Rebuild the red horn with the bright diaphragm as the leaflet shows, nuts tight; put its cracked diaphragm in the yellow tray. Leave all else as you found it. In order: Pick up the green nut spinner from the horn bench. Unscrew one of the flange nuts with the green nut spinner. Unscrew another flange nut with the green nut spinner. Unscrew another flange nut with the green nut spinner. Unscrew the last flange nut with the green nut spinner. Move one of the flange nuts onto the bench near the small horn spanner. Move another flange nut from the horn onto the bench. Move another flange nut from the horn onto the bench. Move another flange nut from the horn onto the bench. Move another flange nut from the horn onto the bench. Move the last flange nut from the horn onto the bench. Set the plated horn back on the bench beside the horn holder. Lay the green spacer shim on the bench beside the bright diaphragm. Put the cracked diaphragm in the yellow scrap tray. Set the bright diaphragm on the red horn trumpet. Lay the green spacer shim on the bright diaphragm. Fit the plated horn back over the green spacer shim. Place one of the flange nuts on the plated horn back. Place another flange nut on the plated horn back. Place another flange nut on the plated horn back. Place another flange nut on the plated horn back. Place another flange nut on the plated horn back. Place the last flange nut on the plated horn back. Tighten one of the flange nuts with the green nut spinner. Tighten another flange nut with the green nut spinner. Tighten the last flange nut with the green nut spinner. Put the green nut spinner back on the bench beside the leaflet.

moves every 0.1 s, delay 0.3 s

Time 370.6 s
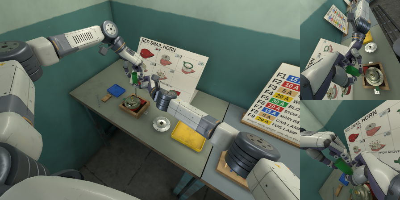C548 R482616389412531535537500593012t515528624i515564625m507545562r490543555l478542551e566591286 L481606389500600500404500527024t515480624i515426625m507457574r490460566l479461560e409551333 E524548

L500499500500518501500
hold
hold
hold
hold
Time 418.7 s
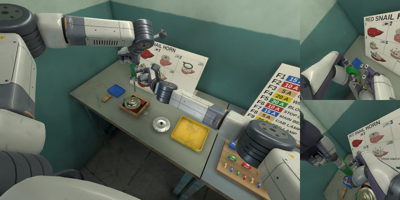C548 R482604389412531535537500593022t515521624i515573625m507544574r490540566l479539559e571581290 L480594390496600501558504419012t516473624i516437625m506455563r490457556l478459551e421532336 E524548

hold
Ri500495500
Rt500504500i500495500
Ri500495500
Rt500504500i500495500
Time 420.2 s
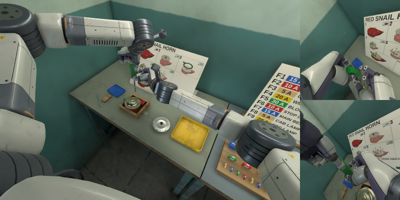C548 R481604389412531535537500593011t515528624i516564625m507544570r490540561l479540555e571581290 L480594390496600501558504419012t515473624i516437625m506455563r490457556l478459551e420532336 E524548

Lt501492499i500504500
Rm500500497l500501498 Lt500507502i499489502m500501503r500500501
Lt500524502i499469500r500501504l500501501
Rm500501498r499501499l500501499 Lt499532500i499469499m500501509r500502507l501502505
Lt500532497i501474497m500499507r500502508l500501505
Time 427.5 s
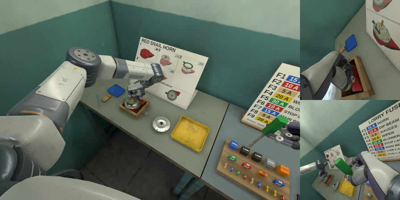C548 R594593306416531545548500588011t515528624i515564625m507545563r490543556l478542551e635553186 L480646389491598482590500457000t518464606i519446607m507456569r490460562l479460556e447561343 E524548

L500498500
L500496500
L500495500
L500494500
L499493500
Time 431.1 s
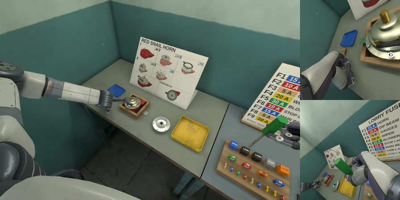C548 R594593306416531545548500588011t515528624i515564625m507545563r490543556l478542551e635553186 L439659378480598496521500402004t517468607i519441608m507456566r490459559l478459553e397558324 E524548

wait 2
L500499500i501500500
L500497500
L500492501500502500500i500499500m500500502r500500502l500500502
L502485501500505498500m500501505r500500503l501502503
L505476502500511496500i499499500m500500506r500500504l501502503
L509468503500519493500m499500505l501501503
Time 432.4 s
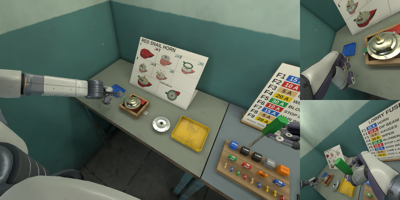C548 R594593306416531545548500588011t515528624i515564625m507545563r490543556l478542551e635553186 L443643380490599500490499401005t517468607i518439608m506456573r490459563l479461558e388553315 E524548

L534493515496527491500
L534501516495525492500r500501501e524503525
L532508515495525493500e526513525
L528515512494524494500
L521519508495521494500
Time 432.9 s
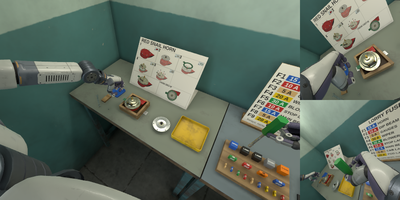C548 R594593306416531545548500588011t515528624i515564625m507545563r490543556l478542551e634553186 L458632386506600494442499418005t517468607i518439608m506457574r490460566l479461560e387549315 E524548

L513516504497514495500
L505510501499507497500
L501504499
hold
L500500499
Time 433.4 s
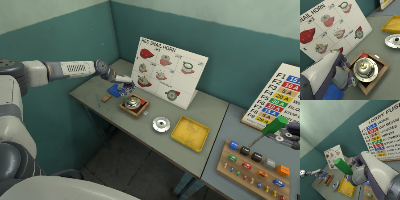C548 R594593306416531545548500588011t515528624i515564625m507545563r490543556l478542551e634553186 L469640390512598483419500442005t517468607i518439608m506457574r490460566l479461560e400559325 E524548

hold
hold
hold
L502506498
L504512497
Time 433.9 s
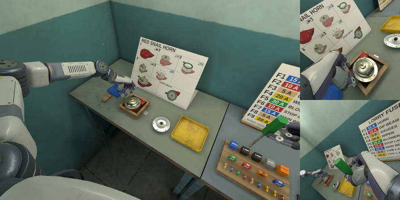C548 R594593306416531545548500588011t515528624i515564625m507545563r490543556l478542551e634553186 L470640391512598483418500443005t517468607i518439608m506457574r490460566l479461560e400560326 E524548

L503514497
L501512499
L499508500
L500505500
L500504500
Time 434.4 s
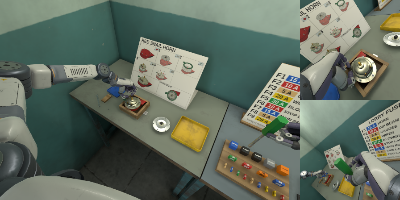C548 R594593306416531545548500588011t515528624i515564625m507545563r490543556l478542551e634553186 L471645390512598483418500443005t517468607i518439608m506457574r490460566l479461560e401561326 E524548

hold
hold
hold
hold
hold
Lt500495500i500505500
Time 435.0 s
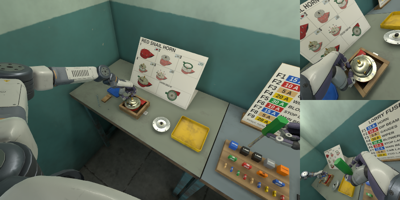C548 R594593306416531545548500588011t515528624i515564625m507545563r490543556l478542551e635553186 L471647390512598483418500443005t517468607i518439608m506457574r490460566l479461560e402563327 E524548

hold
Li500505500
Li501505500
Lt501504500i501505500
Lt500502499i500501499
Lt500499498i500501498m500500498r500500498l500499498
Lt500496498i500503498m500500497r500500497l500500497
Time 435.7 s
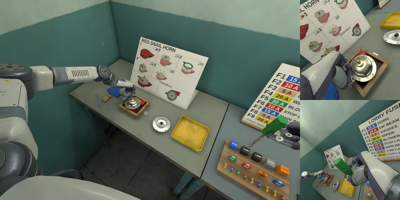C548 R594593306416531545548500588011t515528624i515564625m507545563r490543556l478542551e635553186 L471647390512598483418500443000t517463607i519444608m506457574r490460566l479461560e402563327 E524548

Lm500500497l501500497
Lm500500497r500500497l501500498
Lm500500497r500500497l500499498
Lm500500497
Lm500500497r499499498l500499498
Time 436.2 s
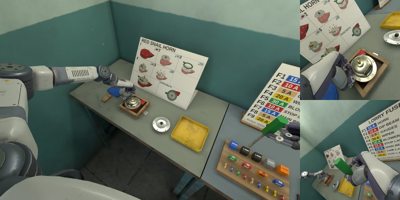C548 R594593306416531545548500588011t515528624i515564625m507545563r490543556l478542551e635553186 L471647390512598483418501443000t517464606i519446608m506456571r491460563l479461557e402563327 E524548

hold
L500499500
L500498500
L500496500
L500494500
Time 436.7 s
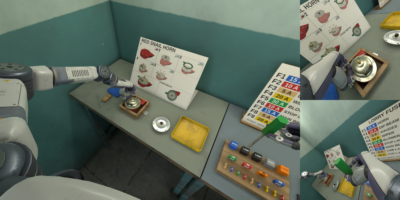C548 R594593306416531545548500588011t515528624i515564625m507545563r490543556l478542551e635553186 L471647390512598483418500443000t517464606i519447608m506456567r490459560l479460554e402563327 E524548

L499493499
L498492499500498501500
L495486498500492501500
L491479497500485500500
L481477493500479500500e475475482
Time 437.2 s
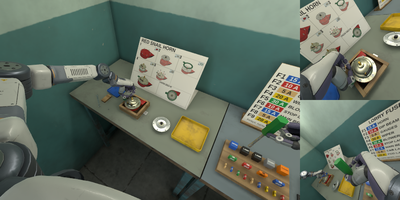C548 R594593306416531545548500588011t515528624i515564625m507545563r490543556l478542551e634553186 L470644390512598483418500442000t517464606i519447608m506456567r490459560l479459554e401562326 E524548

L473480489500474500500e472475478
L468490486500472499500e471484473
L465500485499471499500e472498469
Re500500499 L467512487499471500500e478508474
L473521491500472500500e487512482
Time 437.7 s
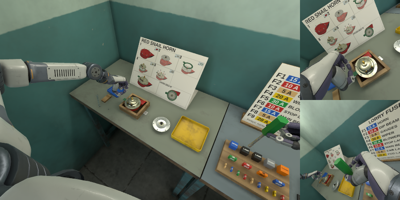C547 R594593306416531545548500588011t515528624i515564625m507545563r490543556l478542551e635553186 L462634386516598488442500419000t517464606i519447608m506456567r490459560l479459554e392552320 E524548

L480528493500472500500e495514490
L484534494500471500500e501516499
L485536494500471500500
L489532496501476500500
L493525498501482500500
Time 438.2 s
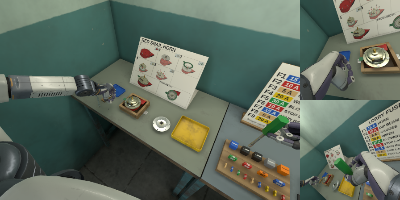C548 R594592306416531545548500588011t515528624i515564625m507545563r490543556l478542551e635553186 L448643381521598497488499401000t517464606i519447608m506456567r490459560l479459554e382555308 E524548

L496519499501490500500
L498512499500496500500
L499507500
L500504500
hold
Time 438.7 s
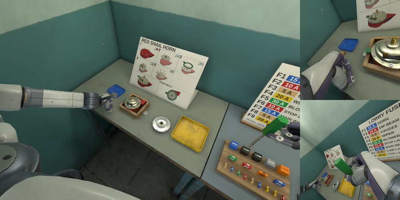C548 R594592306416531545548500588011t515528624i515564625m507545563r490543556l478542551e635553186 L444657379521598504520500402000t517464606i519447608m506456567r490459560l479459554e385561311 E524548

hold
hold
Lt500498500i500502499r500499499
Lt500499500i500501500r500499500
Lt500502500i500498500r500501500
Lt500504500i499496500r500501500
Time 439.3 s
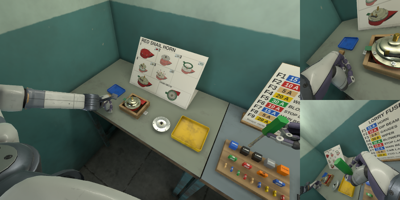C548 R594592306416531545548500588011t515528624i515564625m507545563r490543556l478542551e635553186 L443659379521598504520500402000t517464606i519447608m506456567r490459560l479459554e386562312 E524548

Lt500505500i499494500r500500501
Lt500501500i499494500m500500502r500500502l500501502
Lm500499504r500500504l500501504
Lr500500504l500501504
Lm500499503r500500504l500500503
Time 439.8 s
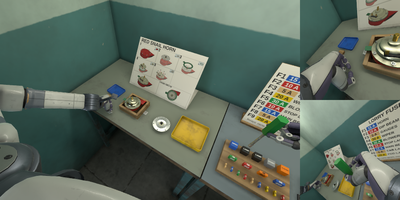C548 R594592306416531545548500588011t515528624i515564625m507545563r490543556l478542551e635553186 L443659379521598504520500402004t517468606i518442608m506456567r490459560l479460554e386562312 E524548

Lm500500502r500500502
Lm500500502r500500502l501500501
Lm500500502
L500499500
L500497500
L501493500m500501501
L502486500
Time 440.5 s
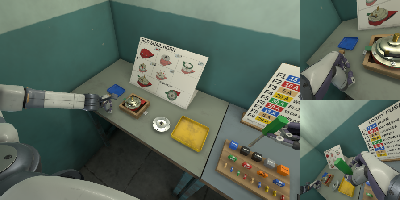C548 R594592306416531545548500588011t515528624i515564625m507545563r490543556l478542551e635553186 L443658379521598504520500402005t517467606i518439608m506456572r490460566l479461559e386562312 E524548

L504477500500501500500
L506468501500503500500
L510461501500504500500
L514457501500504500500
L519461501500504500500
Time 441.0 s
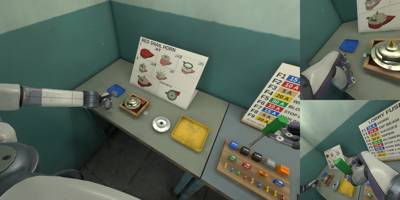C548 R594592306416531545548500588011t515528624i515564625m507545563r490543556l478542551e635553186 L444653379521598504520500402004t517467606i518439608m506457574r490460566l479461559e384560310 E524548

L526474501500504500500
L532489502500505500500
L531506502500504500500e517505520
L524517502500503500500
L514518501500502500500
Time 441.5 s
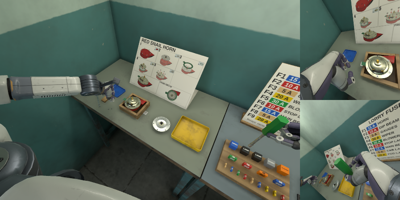C547 R594592306416531545548500588011t515528624i515564625m507545563r490543556l478542551e635553186 L453634380521598503513500401004t517467606i518439608m506457574r490460566l479461559e383556309 E524548

L506513500
hold
hold
hold
L503507501
